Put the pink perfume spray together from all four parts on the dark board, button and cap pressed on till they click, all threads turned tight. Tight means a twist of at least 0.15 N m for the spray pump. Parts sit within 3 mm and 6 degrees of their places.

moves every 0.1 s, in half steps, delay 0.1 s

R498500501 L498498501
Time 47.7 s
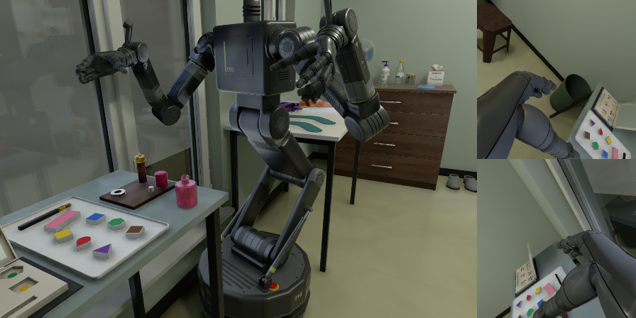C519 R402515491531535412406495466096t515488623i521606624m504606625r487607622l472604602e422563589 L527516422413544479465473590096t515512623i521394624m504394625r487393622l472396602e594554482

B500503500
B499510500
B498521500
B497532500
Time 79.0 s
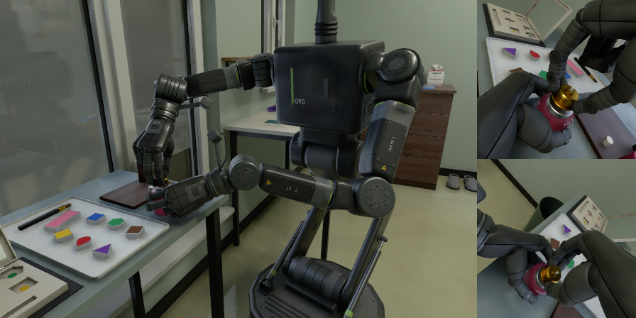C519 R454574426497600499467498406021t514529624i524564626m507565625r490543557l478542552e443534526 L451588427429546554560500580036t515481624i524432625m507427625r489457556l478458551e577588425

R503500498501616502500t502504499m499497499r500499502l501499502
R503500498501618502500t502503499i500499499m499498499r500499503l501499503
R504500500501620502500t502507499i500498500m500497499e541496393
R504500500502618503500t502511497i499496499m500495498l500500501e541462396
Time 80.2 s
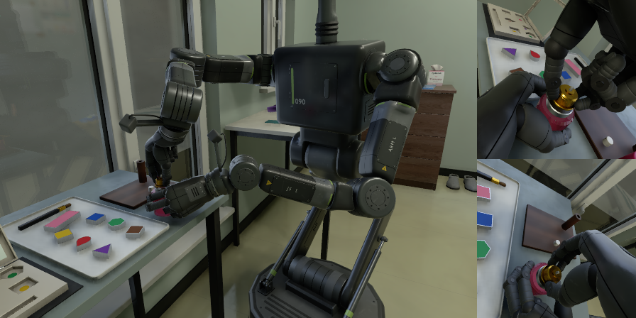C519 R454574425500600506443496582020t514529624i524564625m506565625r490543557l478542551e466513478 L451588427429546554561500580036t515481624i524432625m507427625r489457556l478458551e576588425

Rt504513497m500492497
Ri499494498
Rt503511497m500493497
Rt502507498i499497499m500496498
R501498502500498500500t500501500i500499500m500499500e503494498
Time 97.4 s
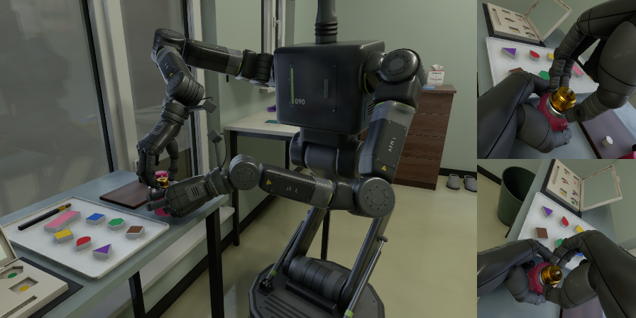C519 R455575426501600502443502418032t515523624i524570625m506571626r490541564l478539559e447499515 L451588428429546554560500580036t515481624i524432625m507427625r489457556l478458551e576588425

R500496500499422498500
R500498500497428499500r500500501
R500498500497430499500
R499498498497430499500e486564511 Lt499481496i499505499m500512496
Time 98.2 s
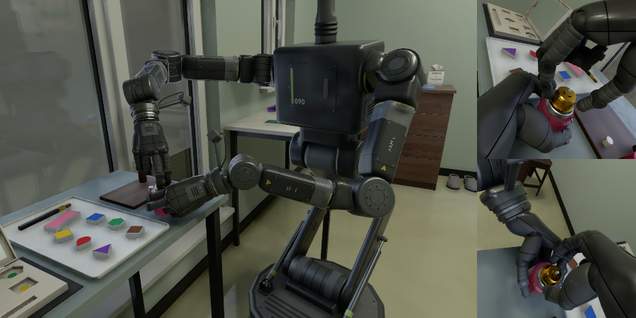C519 R454574426501600501540501408032t515523624i524570625m506571626r490540566l479539559e443514524 L451588427429546554560500580036t515481624i524432625m507427625r489457556l478458551e576588425

R503498501500398500500
R502498499499390498500
R503498498499386498500e545514384
R504498500499396498500
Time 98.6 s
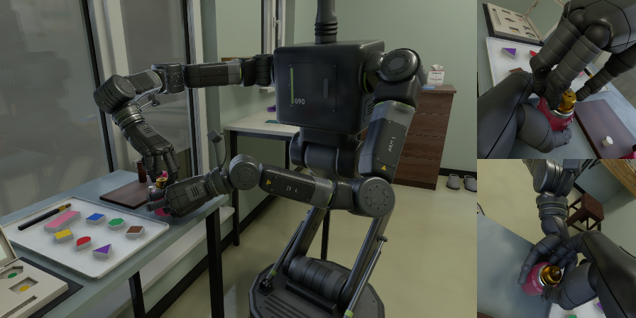C519 R454574426501600501589500455032t515523624i524570625m506571626r490540566l479539559e446522510 L451588428429546554560500580036t515481624i524432625m506427625r489457556l478458551e577588425

R503496501498416501500
R501498502501442502500
R501496502501470502500
hold
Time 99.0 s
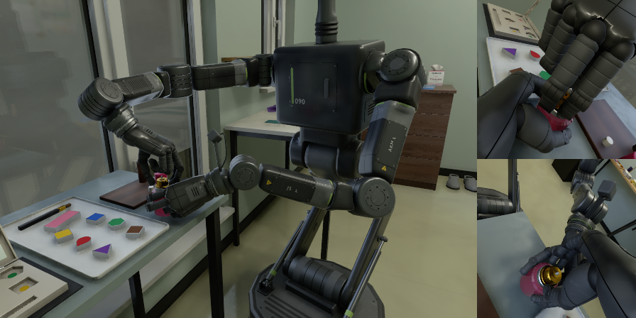C519 R454574426502600501600498505032t515523624i524570625m506571626r490540566l479539559e455523492 L451588427429546554560500580036t515481624i524432625m506427625r489457556l478458551e577588425

R501498502
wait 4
R501498502
hold
hold
R503498501
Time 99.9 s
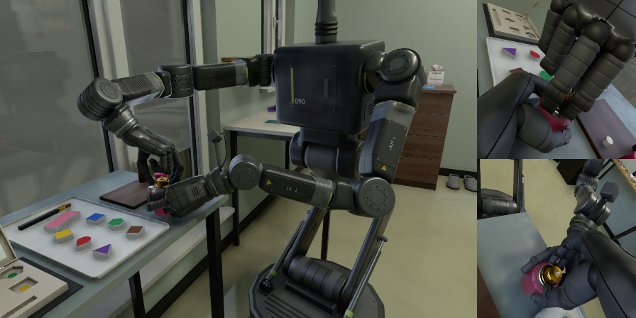C519 R454574426501600501600499507032t515523624i524570625m506571626r490540566l479539559e456523491 L451588427429546554560500580036t515481624i523432625m506427625r489457556l478458551e577588425

hold
Rt500501501m500498500
Rt500504501i500496501m500494500
Rt500504500i500496500
R503498501501502502500t500506500i500496500m500494500
R503498501501504502500i500497500m500499500
R501498502500510500500t501508498i500496499m500496498r500500499
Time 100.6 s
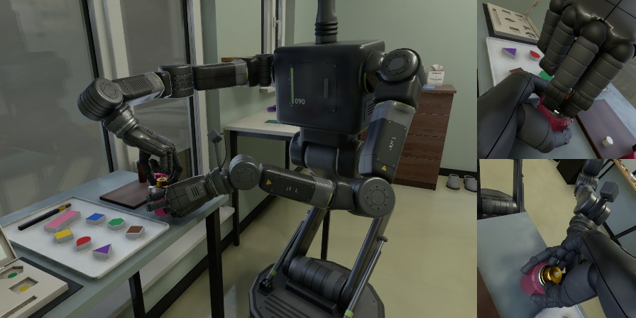C519 R454574426501600502600499506024t515527625i524566625m506566626r490540566l479539559e456523491 L451588427429546554560500580036t515481624i523432625m506427625r489457556l478458551e577588425

R501498502500516500500l500500499
R501498502500530500500t501509498i499495499m500493498r500500498e480496532
R501498502498544501500t501509498r500500498l500501498
R501498502499568503500t501510497m499492497
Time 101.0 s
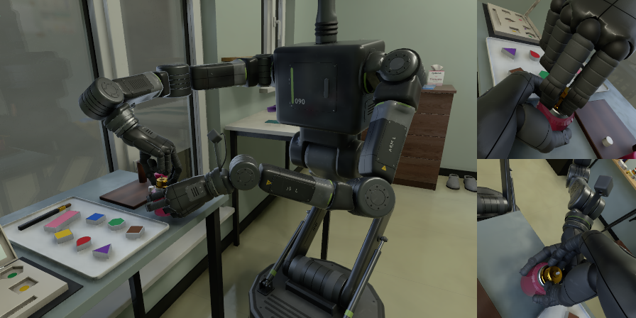C519 R454574426501600502600499492021t515529624i524564625m507566626r490540565l478539559e453523494 L451588427429545554560500580036t515481624i523432625m506427625r489457556l478458551e577588425

R501500502499590503500t501511497i499495499m499491497r500501498l501501498
R501500502501606502500t501513497e459488604
R501498502501614502500t501514496i499494498 Lt499480496
R501498502498608501500t501515496m500490496r500500499l500500499e478456585
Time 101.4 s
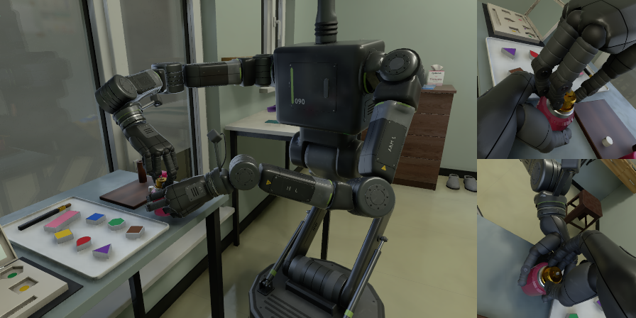C519 R454575426500600502577501436021t515529624i523564625m506566626r490541562l479540556e445522511 L451588427429546554561500580036t515481624i523432625m506427625r489457556l478458551e576588425

R503498501498596501500t502516496i499493498m500489496
R503498501498586501500t502517495r500500498l500500499e497436537 Lt498481496
R503498501501580502500t502518494i499492497m499488495l500500499 Lt499479495i499506499m500513496
R503498501501576502500t502519494m499487495l500500499 Lt498482496i500505499m500512496
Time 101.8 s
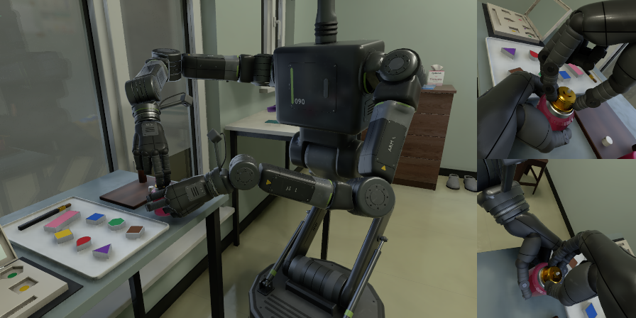C519 R454575426501600501524501403020t515529624i523563625m507566626r490541561l479540555e443512524 L451588428429546554561500580036t515481624i523432625m506427625r489457556l478458551e576588425

R503498501501574502500t502520493i499491497r499501499l500500499e505472497 Lt499479495i500506498m500513496
R503498501501578502500t503521493m499486494r499501499l500500499 Lt499476494i499507498m500514495
R502498499500584500500t503522492m499485494r500501498 Lt499474493i499508498m499515495
R502498499500590500500t503523492i498490497l500501499 Lt499473493
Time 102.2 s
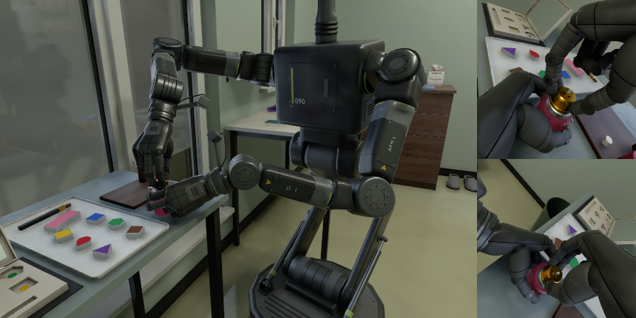C519 R455575426500600501473501404020t515530624i524563625m506566626r490542560l478540554e444505524 L451588428429546554561500580036t515481624i524433625m507428625r489457556l478458551e576588425

R502498499501600502500i498489497
R502498499501610502500m499484493r500500499l501501499e524492418 Lt499474493
R502498499501614502500r499501498l501500498 Lt499475494i499507498m500514495
R502498499501616502500l500500498e539498402 Lt499477494i499506498
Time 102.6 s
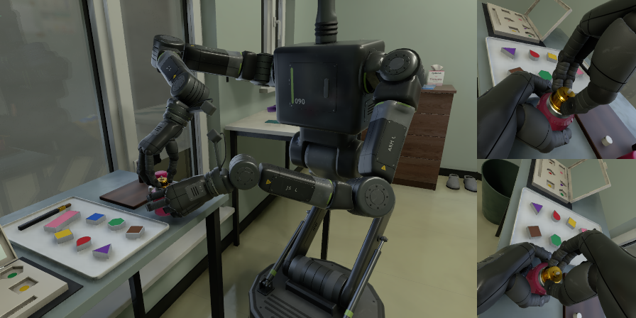C519 R454575426501600501418501442020t515530624i523563625m506566626r490542558l478541553e446504513 L451588428429546554560500580036t515481624i524433625m506428625r489457556l478458551e576588425

R502498499503618501500t502522492i499491497m500486494r500501498 Li499506499m500513496
R501498502503616501500t502521493l500501499 Lt499478495i499505499
R501498502501616502500t501521493e548524415
R501498502501614502500i499492497
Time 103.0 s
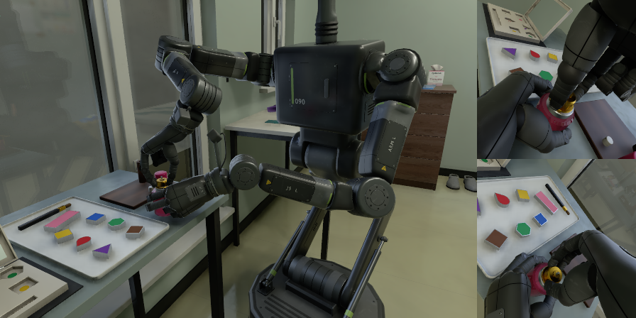C519 R454575425501600501401501517020t515530624i524563625m506566626r490543556l478542551e454505495 L451588427429546554560500580036t515481624i524432625m507428625r489457556l478458551e576588425

R501498502501612502500t502520493m500487494e549526431 Lt499479495
R502498503502604499500t505521493i499493498m499486494e548516441
R502498503500584500500t508523492i498493498m499484493e540504455
R502498503500560500500t510527490i498491497m498482492
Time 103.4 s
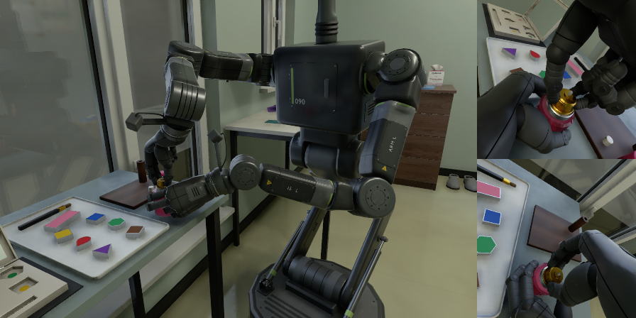C519 R454575425501600502438499578019t509530624i524561624m507567626r490543556l478542551e464509481 L451587427429546554561500579036t514482624i524434625m507428625r489457556l478458551e577588425

R502498503500532500500t512528489m498480491
Rt511527490 Lt502476495i499503499m499511496
Rt506526490
Rt500525490i498491497m499483493 Lt503475495m499512496
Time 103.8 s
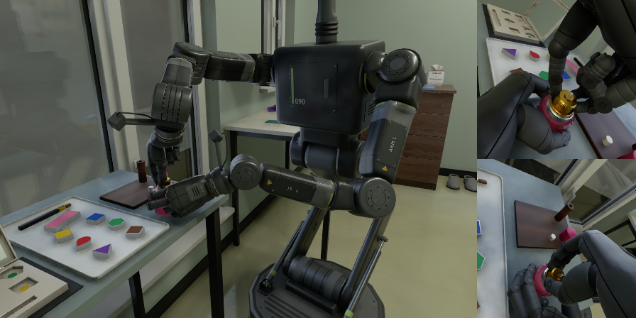C519 R454575426500600502455498589015t518533623i523559624m507566626r490543556l478542551e467510478 L452587427429546554561501579036t513483624i523434624m507429625r489457556l478458551e577588425

Rt500524490 Lt504473494i500504499
Rt499520493i499494498m499486495r500500501l501499501
Rt498506498i500502500m499494497r500498504l500500503
R504500502499496498500t497494500i500510501m499502499r500498508l501498507
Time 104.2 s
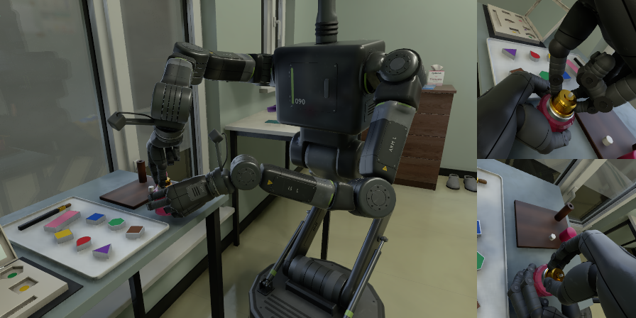C519 R454575425500600502455499589015t518533624i523559624m507566626r490543557l478542551e467510478 L452587427429546554561501580036t514483624i524434624m507429625r489457555l478458551e577588425

Rt497490501i500512501m500504499r500499504l500499504
R501498502499482498500t496490501i500511501m500505500r500500502l500499503 Lt503475494i499503499
R501498502498462501500t497492500i500504500r500500502l500500502
R500496500498436501500t499498500m500501500
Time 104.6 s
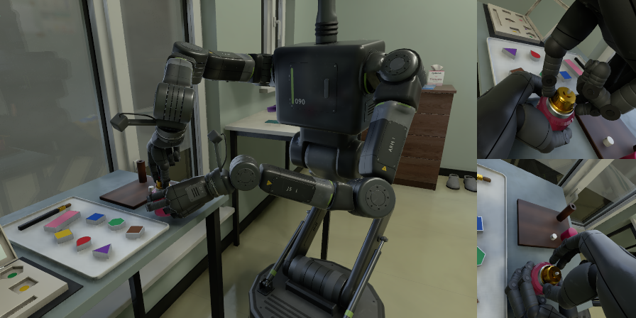C519 R454575425501600502449499586033t515523625i523571625m506570625r490541562l478540557e467510478 L451588427429546554560500580036t516481624i524432625m507428625r489457556l478458551e577588425

R501496502499414498500e469466541 Lt500477495i499507499
R501496502499398498500r500500502l500499501
R501496502499390498500e458462564
R501498502499388498500t500501500r500499501 Lt500479495i499506498
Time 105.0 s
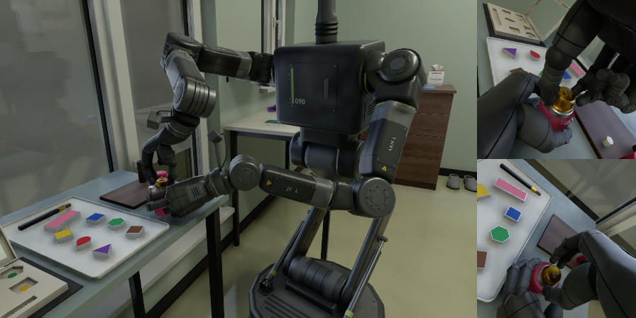C519 R454575425501600501410500543034t515522624i523571625m506571625r490541565l478540559e461504486 L451588427429545554560500580036t517481624i524432625m507428625r489457556l478458551e577588425

R501498502499388498500l501500501e458470579 Lt499480496i499505499m499512496
R502496503499388498500 Lt499481496
R504496502499388498500 Lt499479496m499513496
R504498502499388498500e461506591 Lt500478495i500506498
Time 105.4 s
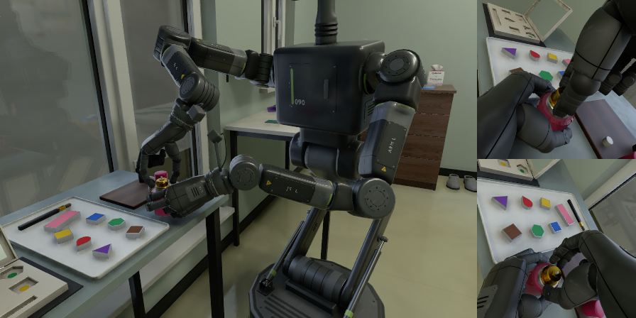C519 R454575426501600502405501468033t515523624i523571625m506571625r490540566l479539560e453499501 L451588427429545554560500580036t516481624i523432625m506428625r489457556l478458551e576588425

R501498502499388498500
R499496503497396499500e475506577
R501498502497406499500 Lt499477495i499506499m499514495
R500498500497418499500e492500536 Lt500476494e500500500
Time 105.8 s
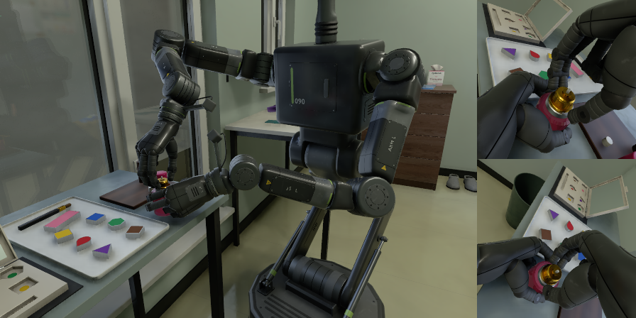C519 R455575426500600502451502413033t515523624i523571625m506571625r490540566l479539560e446500517 L451587428429545554560500580036t516481624i524432624m506428625r489457556l478458551e577588425

R499498498499432498500 Li499507499
R499496498499448498500 Lt499476494
R502496499499470498500 Lt499477494
hold
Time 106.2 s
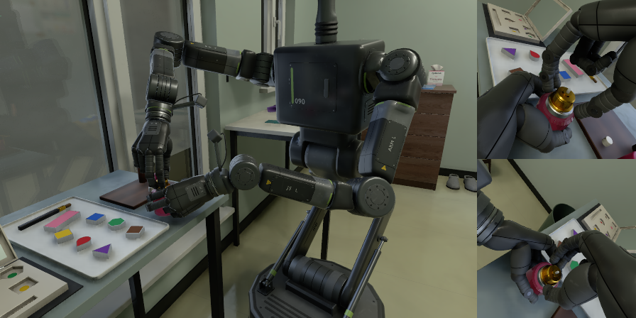C519 R454574426501600501492501400033t515523624i523571625m506571625r490540566l479539560e445501523 L451587428429546554560500580035t516481624i524432625m506428625r489457556l478458551e577588425

R503498501500498500500 Lt499478495i499505499m500513495
hold
Lt499479496
Rt500501500m500499500 Lt498480496i500505499m499512496
Rt500505500i500495500m500495500
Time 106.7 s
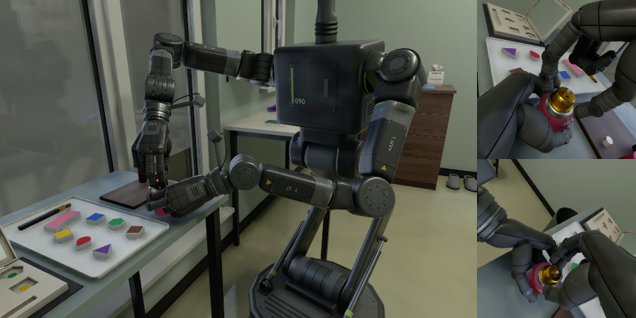C519 R454574426501600501495501400033t515523624i523571625m506571625r490540566l479539560e444502524 L451587428429546554560500580036t516481624i523432625m506428625r489457556l478458551e577588425

Ri500491500
R503498501501502502500t500505500i500496500m500495500
R503498501501504502500t500504500i500496500m500495500
R503498501501508502500t500504500i500501500
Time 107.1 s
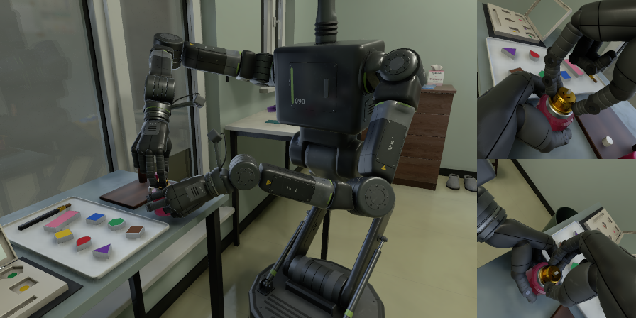C519 R454574426501600501494501400023t515528624i524565625m506566625r490540566l479539560e444502523 L451588428429546554560500580036t515481624i524432625m506428625r489457556l478458551e576588425

R503500501500514500500t502515496i499492498m500493497r500500499l500500499
R503500501500528500500t504535485i498482494m499483492r500500497l500500497e506484491
R503500501500544500500t507546474i497476490m498476487
R503500501501564502500t507541478i497480492m498477489r500500497e505498478 Le499500498
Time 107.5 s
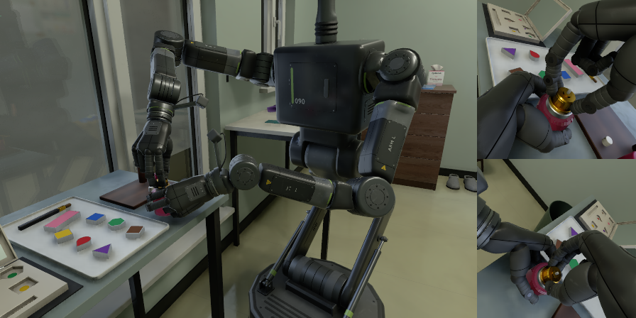C519 R454575426501600501481501402018t513531624i524563625m507564625r490540564l479539558e445500523 L451587428429546554560500580036t515481624i524432625m506428625r489457556l478458551e576588425

R503498498501586502500t508539480i496480492r500500497l501500498
R503498498503600501500t509534484i495483494m495481492l501500498
R500498500503608501500t513528488i496486495m500484493r500500497l501500498
R500498500501602502500t515522492i496490496m503488495r500500497l500500498e530492420
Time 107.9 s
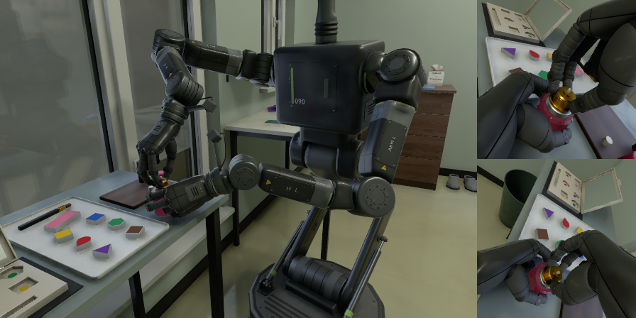C519 R455575426501600501431501428014t505533623i526560624m503564625r491540561l479540555e446500516 L451587428429546554561500579036t515481624i524432625m506428625r489457556l478458551e576588425

R503498501501584502500t517517495i496491497m502492497l500500498
R506496498501554502500t516511498i497492498m501498500r500501497l500500498
R505498497502526499500t512507499i497492498m500504503l500501498
Rt505505499i499493498m500504502 Lt497482496i499504499m500512496
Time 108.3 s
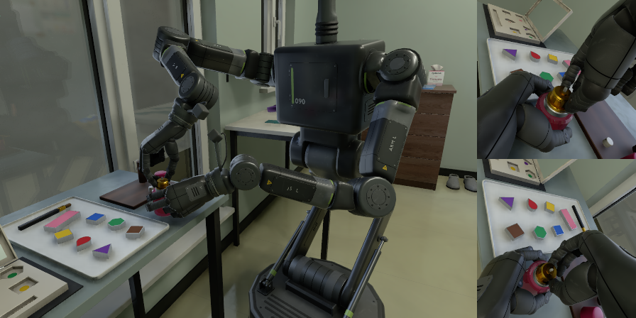C519 R454574426500600501405500470011t511535623i524565626m506556622r491540558l479540553e451499504 L451587427429545554561500580035t517480624i524432625m506428625r489457556l478458551e577588425

Rt505504499i499494498r499501499l500501499
R505500497t505503499i500495499m500503501r499502499l500501499 Lt497483496
Rt504502500i499497500m500502501r499501500 Lt497482496
Rt502501500i500499500m500501500r501500500 Lt497481496i499505499
Rt501500500i500501500l500499501
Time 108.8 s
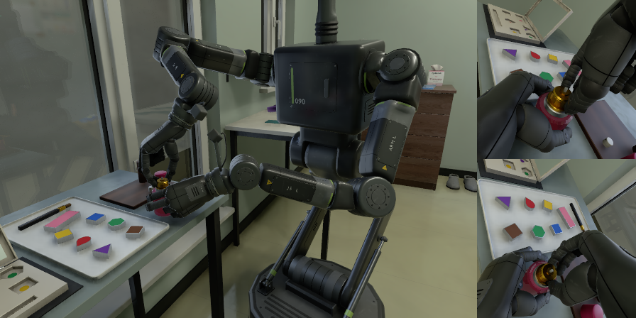C519 R454574426500600502404501471013t510533623i524565626m506558623r490542556l478541551e452499503 L451587427429545554561500580035t517480624i524432625m507428625r489457556l478458551e577588425

R505500497499496498500t501500500m500501500r501499500 Lm499513496
R505498497499492498500t501499500i500502500m500502500
R504498500499476498500t501498500i500502500m500503501 Lt496481496
R504498500500456500500t502494500i500506499m500508501r499500502l501500501
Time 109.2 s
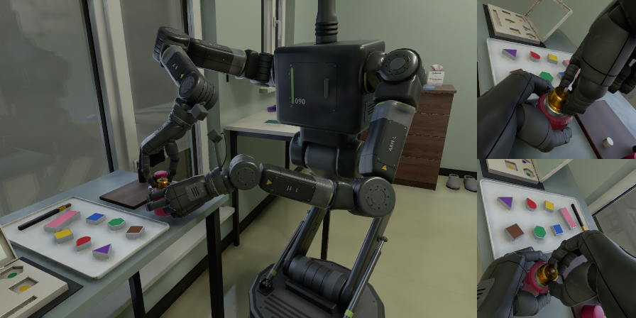C519 R454575426501600501405501469016t509531623i524566626m506559623r491541557l478540552e451499503 L451587427429546554560500580035t516480624i524432625m506427625r489457556l478458551e577588425

R503498501499430498500t504492500i499506499m500511502r499499502l501498502e477500557
R503498501499410498500t504494501i499504500m501513503r499500505l501499505
R501498502499396498500i499500500m501511502r500499504 Lt497482496i500503499m500512496
R502500503499394498500t502499501i500498500m500503501l500500503e481502564 Lt497483496m500511496
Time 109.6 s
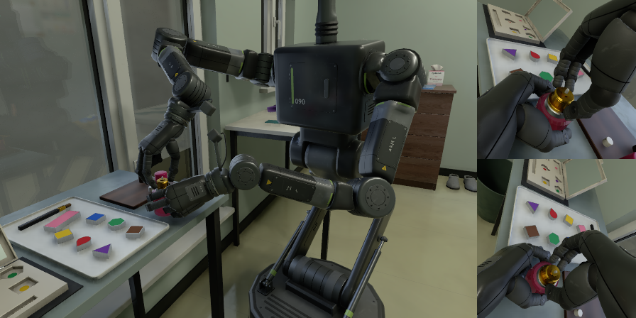C519 R455574426501600502426502433032t513524623i523572625m506569625r490540559l479539554e448499512 L451587427429546554560501580036t515481624i523432625m506428625r489457556l478458551e576588425

R502498503499406498500m500498500r500500502l500500502
R500496500497420499500r500500502l500500502
R500496500497430499500r500500502 Lt498479495i499504499m499512496
R500496500497430499500r500500502l500500502 Lt498478494i499505499m499513495
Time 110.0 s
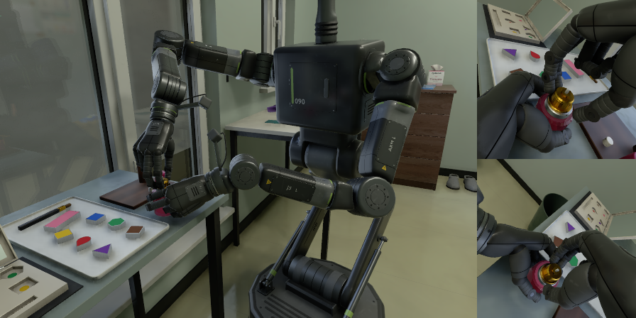C519 R455575426500600502480502402033t515523624i523571625m506571625r490540563l479539558e445501522 L451587427429546553560501580036t515481624i524433625m507428625r489457556l478458551e576588425

R503498501499428498500r500500502e486576509 Lt498477494
R503498501500428500500e489596498
R501500502500420500500e497604483 Lt498478495
R500498500500406500500e509588454
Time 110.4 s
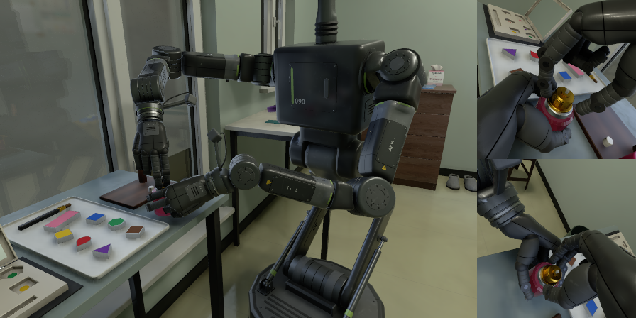C519 R455575426501600501527501404033t515523624i523571625m506571625r490540565l478539560e442513524 L451587427429546553560501580035t515481624i524433625m506428625r489457555l478458551e576588425

R501500502499396498500
R502498499499392498500 Lt498480495i499504499
R503498501497402499500
R504496500500420500500 Lm500512496
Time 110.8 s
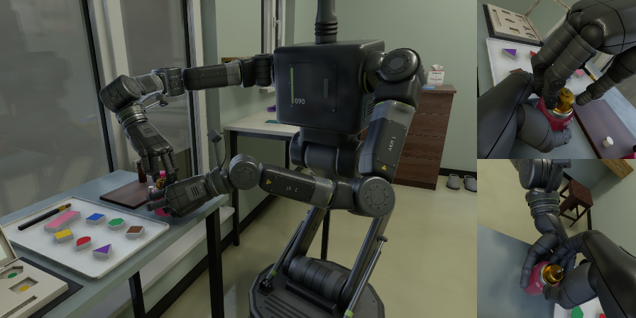C519 R454575426501600501580500441033t515523624i523571625m506571625r490540566l478539560e445526513 L451587427429546553560501580035t515481624i524433625m506428625r489457555l478458551e577588425

R501496502501446502500
R502496499501474502500 Lt498478495m500513496
R501498502
hold
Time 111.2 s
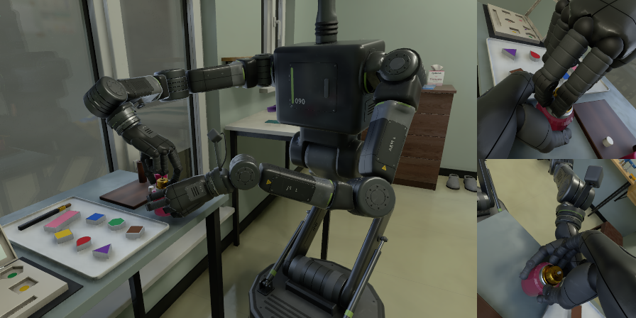C519 R454575426501600501597499477033t515523624i523571625m506571625r490540566l478539560e450527500 L451587427429546554560501580035t515481624i524433625m507428625r489457555l478458551e576588425

hold
Rt500502500i500498500m500497500 Lt498480495
Rt500505500i500496500m500495500
R502498499500502500500t500505500i500496500m500495500
R502498499500504500500t500505500i500496500m500500499
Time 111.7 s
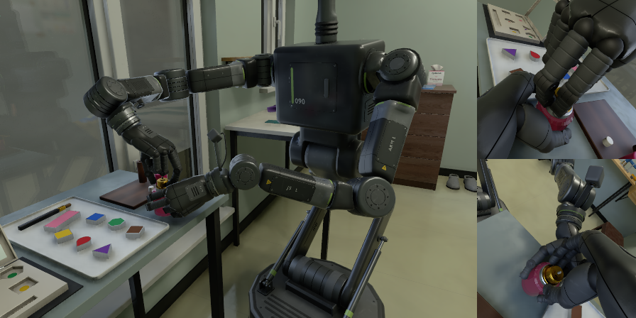C519 R454575426501600501597499477029t515525624i523569625m506569626r490540566l478539560e450527501 L451587427429546554560501580035t515481624i524433625m507428625r489457555l478458551e577588425

R503498501500510500500t500505500i500496500m500501499
R501498502498518501500i500496500e488498519
R501496502498534501500t501510497i500496499m500493499l500500499
R501496502501550502500t504528488i498487495m499484494r500501498l501500497
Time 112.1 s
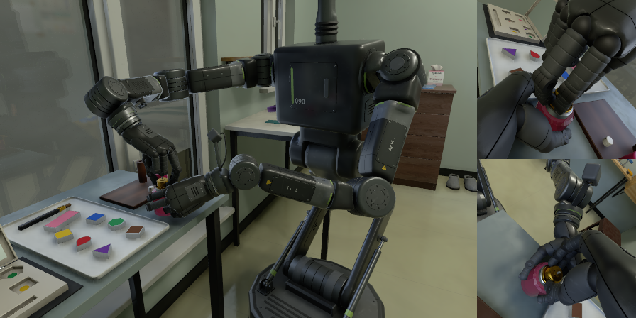C519 R454575426501600501596499471023t515530625i524565626m506569625r490540566l478539560e449527503 L451587427429546554560500580036t515481624i524433625m507428625r489457556l478458551e576588425

R503498501501576502500t506542477i497478491m499477490r500500497e473494574
R501500502501596502500m499476489
R500500500499602503500t508541476i496480491m498473487r500500497l501500497 Lt497479495
R500500500499598503500t511538478i496484493m496474488r500500497e484460565
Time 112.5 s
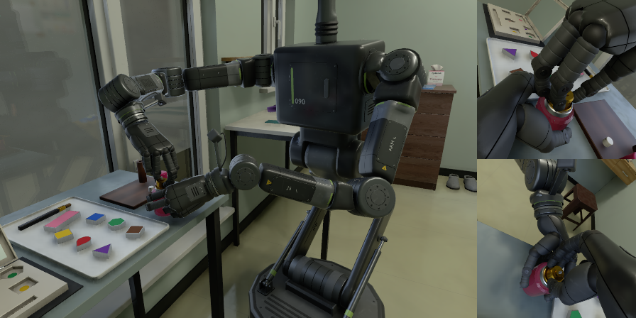C519 R455574426501600502573501431016t511534623i525560624m509569625r490540563l479539557e444525516 L451587427429546554561500580035t516480624i524432625m507428625r489457556l478458551e576588425

R499500498499586503500t514534482i497489495m495477490 Li500506499m499514495
R494502499499574503500t506525488i500499500m498480492r500500497l500500498 Lt495481495i500510498
R496500500500550500500t501514493i499492498m503492498l500500498 Lm499514495
Rt498479509i500504503m501508506r500500504l500500503 Lt496480495i498508498m499512495
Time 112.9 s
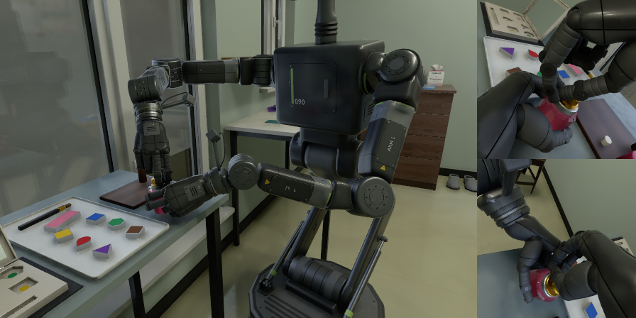C519 R455574426501600501523501403000t517553616i523558623m505555620r491540560l479539554e442518525 L451588428430546554561500579037t516481624i525429625m507428626r489457556l478458551e576588425

Rm501509506 Lt496481496i498507499m499511496
R498502504501502502500t497479508m500510506l500500504 Lt497482496i498506499
Rt496478507i500501500m500504502l500500502 Lt498480496
R496506505t495476506m500499500r499500502l500500502 Lt499481496m499510496
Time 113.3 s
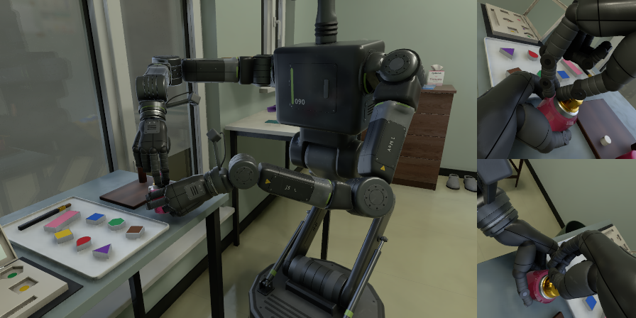C519 R455573425501600500512500401000t519548620i523562626m507563626r491540564l479539557e442517526 L451587428429546554561501579038t514482624i524431625m507428625r489457556l478458551e576588426

Rt494474506
Rt494472505m500498499
Rt493472504
R503498501500500500500t493472504 L503498501500500500500t499479495
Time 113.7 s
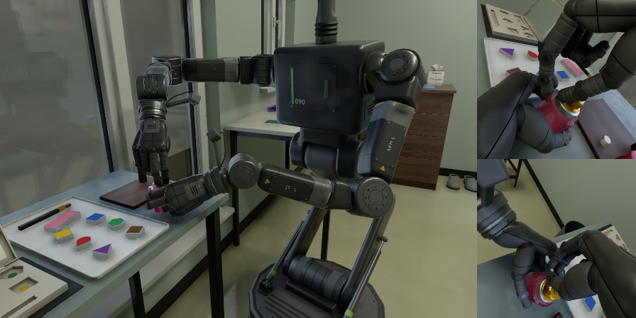C519 R455573425501600499512499401006t518541622i523562625m507562626r490540566l479539559e442517526 L451587428429546553561501580039t515483624i524431626m507428625r489457556l478458551e576588426

Rt492472503
Rt493476502
Rt494489500
Rt500507500
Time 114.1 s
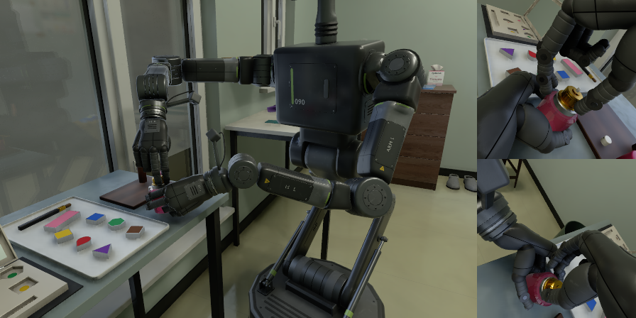C519 R455573425502600499512499401033t512514626i523562625m506562626r490540566l479539559e442517526 L451588428429547553560501580037t516482624i524430625m506428625r489457556l478458551e576588426

Rt504514499i500504500m500504500 Lt498482497
R503498501t505510499i500509500m500509500 Lt499492499i500503500m500505499
R501500502t504501498i500513500m500513499 Lt500501500i500499500m501500500
R501500502501500502500t502497499m500510500 L504496500m500499500
